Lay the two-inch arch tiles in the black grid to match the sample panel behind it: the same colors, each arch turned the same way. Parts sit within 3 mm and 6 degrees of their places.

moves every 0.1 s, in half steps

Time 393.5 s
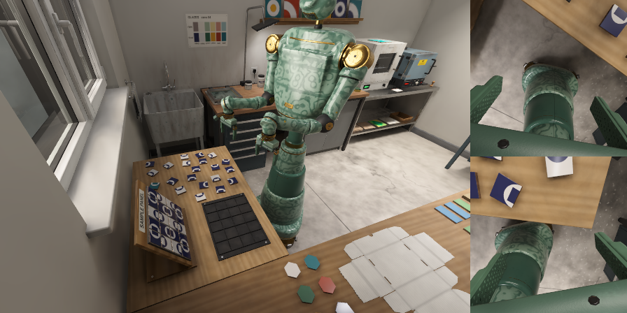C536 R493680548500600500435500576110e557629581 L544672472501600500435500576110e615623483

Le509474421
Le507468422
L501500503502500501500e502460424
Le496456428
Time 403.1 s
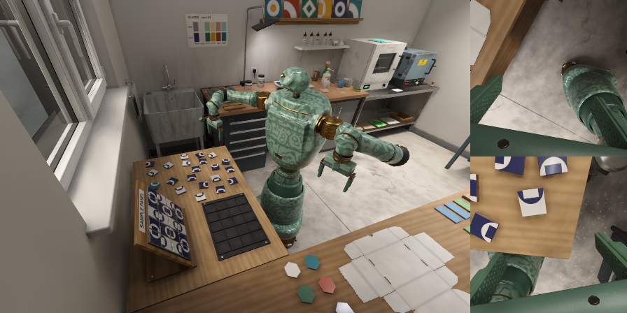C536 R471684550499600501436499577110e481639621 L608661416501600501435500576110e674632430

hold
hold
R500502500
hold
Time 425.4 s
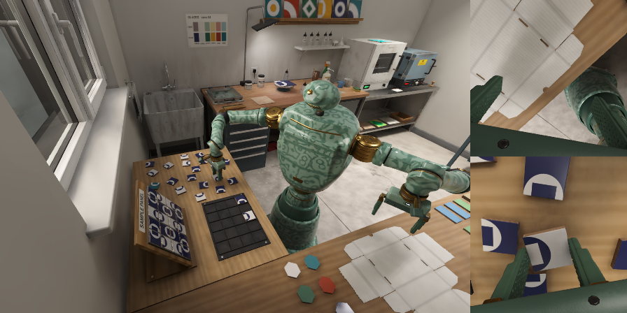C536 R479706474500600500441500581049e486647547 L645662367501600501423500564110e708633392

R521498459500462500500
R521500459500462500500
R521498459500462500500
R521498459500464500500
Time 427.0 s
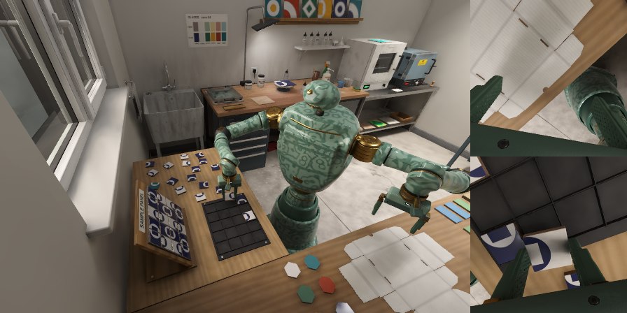C536 R497706437500600500402500479049e486657510 L645662367501600501423500564110e708633392

R515514469500466500500
R509510482500480500500
hold
hold
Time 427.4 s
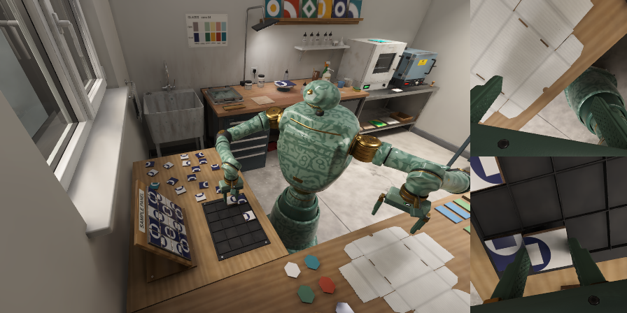C536 R498708434500600500406500467049e488659505 L645662367501600501423500564110e708633392

hold
R501510503500500500500
R503520503
R501516503
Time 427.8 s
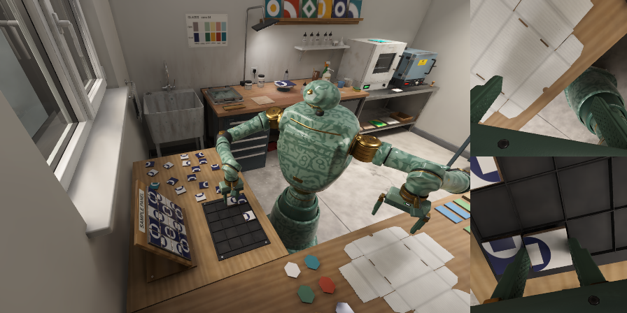C536 R499711434500600500406500467049e489660505 L645662367501600501423500564110e708633392

R500508500500500500512
hold
hold
hold
R498496506
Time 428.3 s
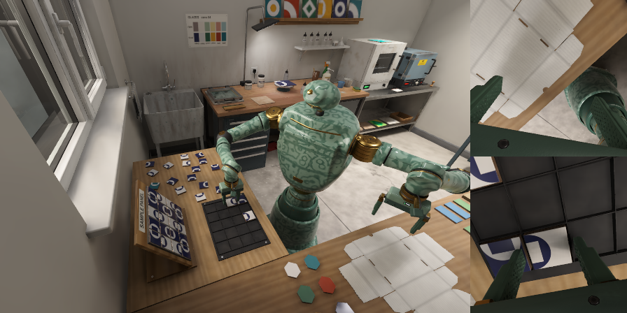C536 R499712434500600500406500467061e489661505 L645662367501600501423500564110e708633392

R483480524
R464466547
R446474568
R437490580
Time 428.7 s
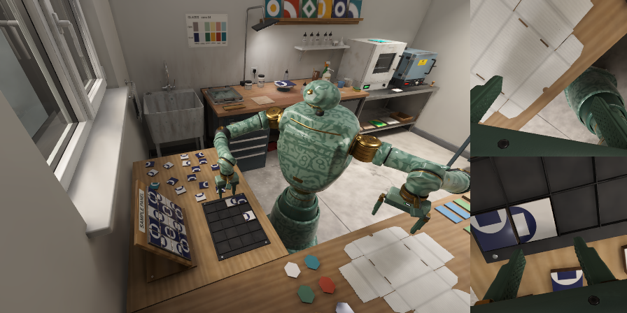C536 R492707443499600500406499467061e486658515 L645662367500600501423500564110e708633392

R433498586
R432500588
R431500590
R431500590500502500500
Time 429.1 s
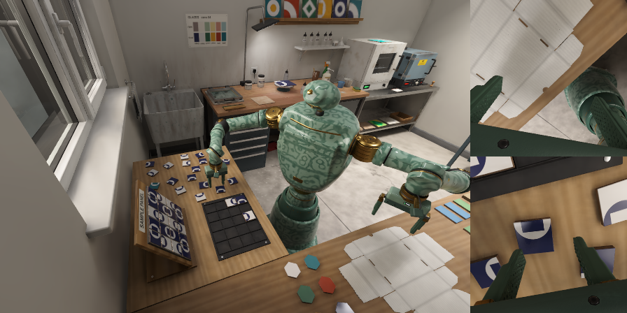C536 R475707464500600500406500467061e485654538 L645662367500600501423500564110e708633392

R430500589
R430500589
R430500588
R432500588
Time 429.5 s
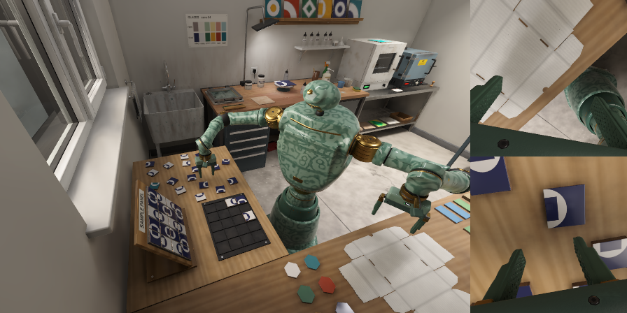C536 R461707481500600500405500468061e487650549 L645662367500600501423500564110e708633392

R432500588
R430500589
R430500589
R432500588500502500500
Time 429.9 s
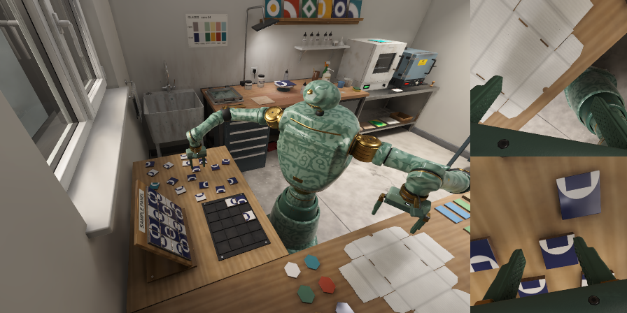C536 R446707501500600500405500468061e490646558 L645662367500600501423500564110e708633392

R432500588
R430500589
R430500588
R433502586
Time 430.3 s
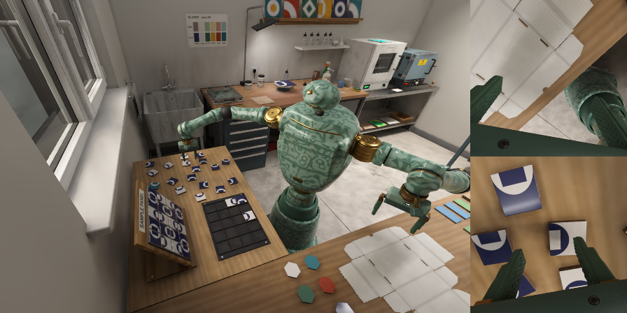C536 R431707520501600499405500468061e490645560 L645662367500600501423500564110e708633392

R440512578
R447520566501502503500
R469516538
R490506511
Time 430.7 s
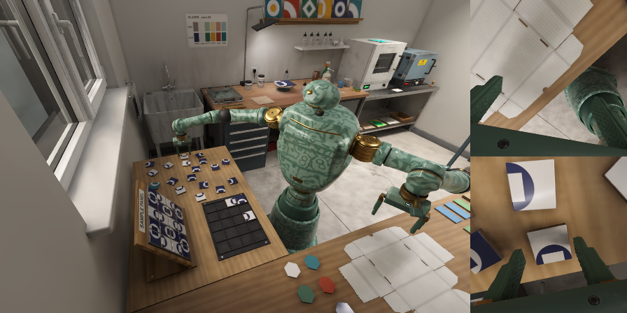C536 R420710534500600499405500469061e489648556 L645662367501600501423500564110e708633392

hold
hold
hold
hold
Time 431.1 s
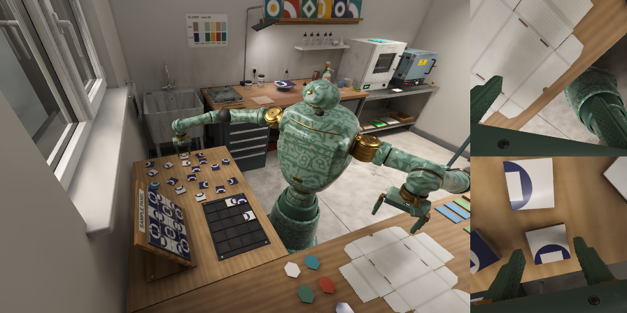C536 R420710534500600500405500469061e489648556 L645662367501600501423500564110e708633392

R500510500
R500520500
R501518498
R500508500
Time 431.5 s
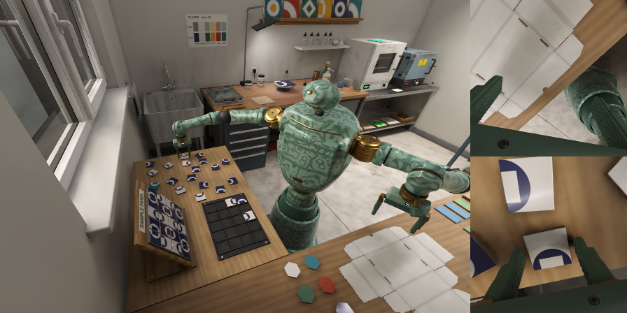C536 R420713534500600500405500469061e489649555 L645662367501600501423500564110e708633392

R500502500
R500500500500502500500
hold
R502498501500500500460
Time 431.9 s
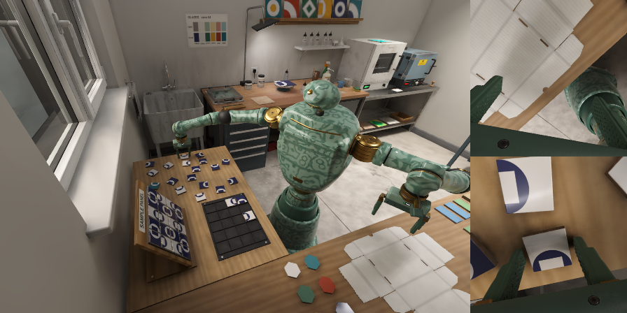C536 R420714534500600500405500470061e489649554 L645662367501600501423500564110e708633392

R502498501500500500460
R500500500500500500460
R500500500500500500490
R501494498500498500490
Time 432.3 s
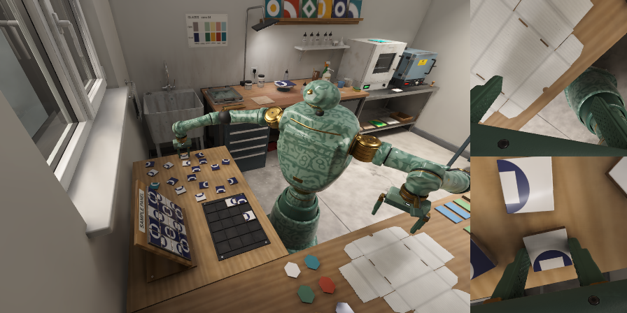C536 R420714534500600500405500470049e489649554 L645662367501600501423500564110e708633392

R507472492500490500490
R516452478500478500500
R532460452500470500500
R545478427500466500500
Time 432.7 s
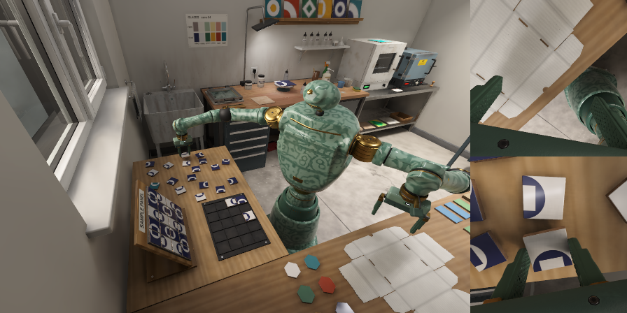C536 R423707528499600500410499456049e489646558 L645662367501600501423500564110e708633392

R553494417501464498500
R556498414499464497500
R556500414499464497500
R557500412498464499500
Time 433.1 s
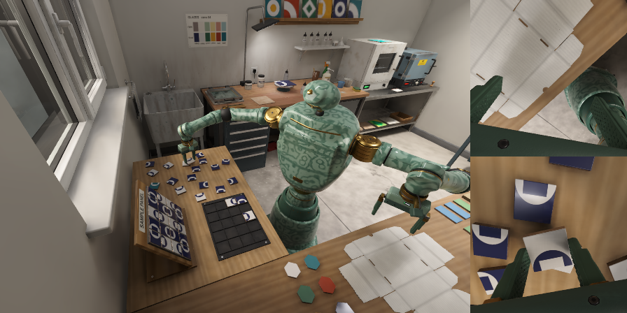C536 R435706510500600500425500434049e489647557 L645662367501600501423500564110e708633392

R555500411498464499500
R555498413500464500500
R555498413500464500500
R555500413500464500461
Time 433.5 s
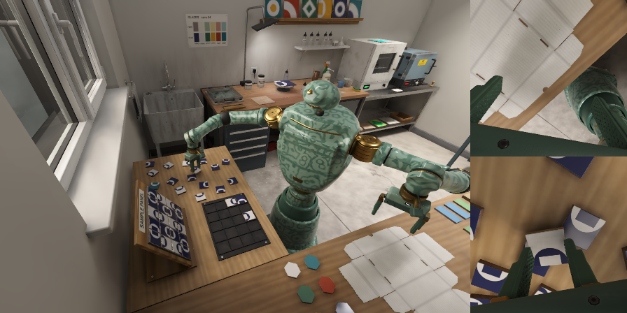C536 R447706491499600500446500416039e487651551 L645662367501600501423500564110e708633392

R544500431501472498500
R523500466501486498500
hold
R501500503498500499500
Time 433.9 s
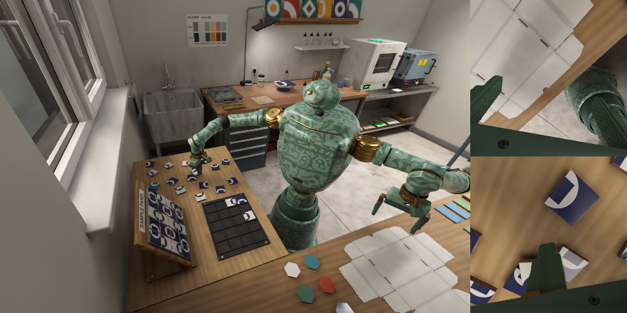C536 R453706481500600501457501410000e486653545 L645662367501600501423500564110e708633392

hold
hold
R475480523500500500540
R452462544500500500540
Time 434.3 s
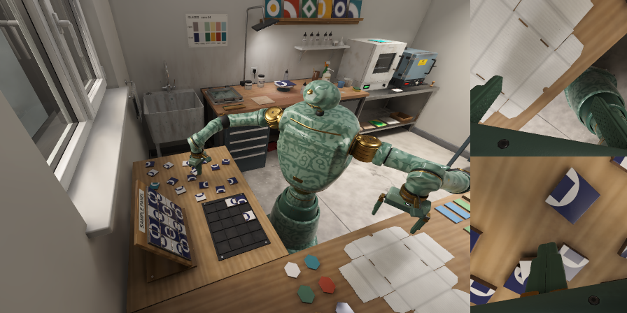C536 R451704483500600500457500410013e486653546 L645662367501600501423500564110e708633392

R442456554500500500540
R442456554500500500521
R442456554
R443456552
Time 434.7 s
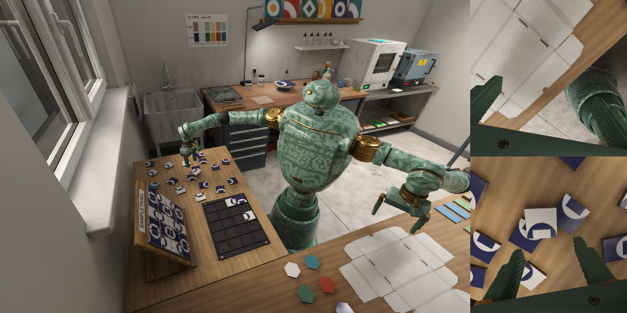C536 R438695495501600500457500410061e486648548 L645662367500600501423500564110e708633392

R448460545
R457468538
R477482524
R493492508
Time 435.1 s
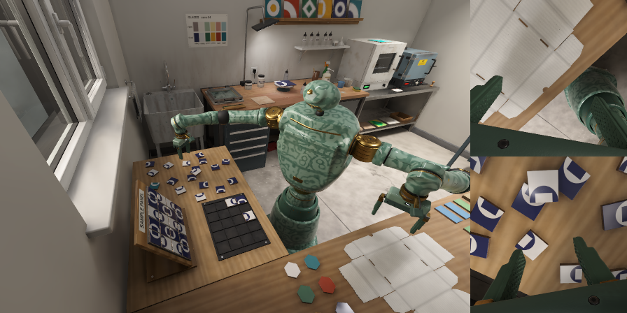C536 R429688503501600500457500410061e485646546 L645662367501600501423500564110e708633392

R499498502
hold
R505504498
R522526487500508500500
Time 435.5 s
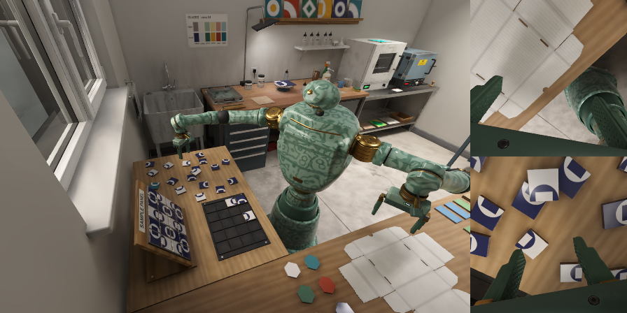C536 R430689503500600500457500410061e485646547 L645662367501600501423500564110e708633392

R540548476500514500500
R551558470499516502500
R554560468500516500500
R548554473500518500500
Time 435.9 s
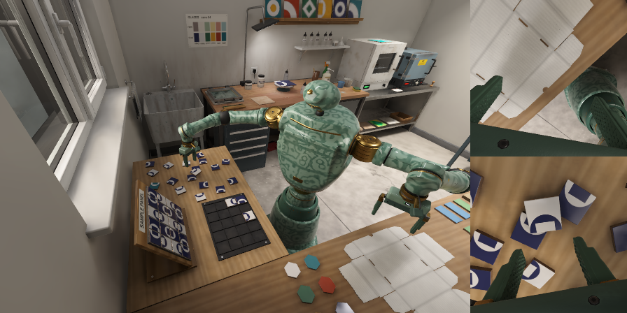C536 R439700497500600500447500415061e487649551 L645662367501600501423500564110e708633392

R538544477498516499500
R524524487498510499500
R508508496
hold
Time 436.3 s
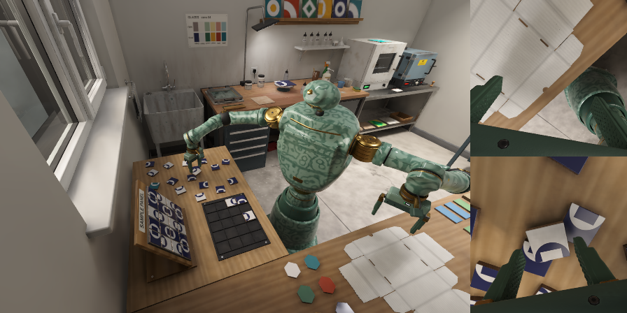C536 R445707493499600500440500420061e488651552 L645662367501600501423500564110e708633392

hold
R502516501
R502530501500498500500
R500524500
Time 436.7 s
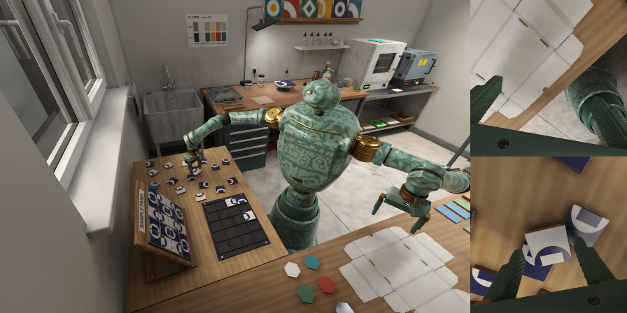C536 R445710493500600500441500419061e488652551 L645662367501600501423500564110e708633392

R498510499
hold
R502500501
R502500501500500500460
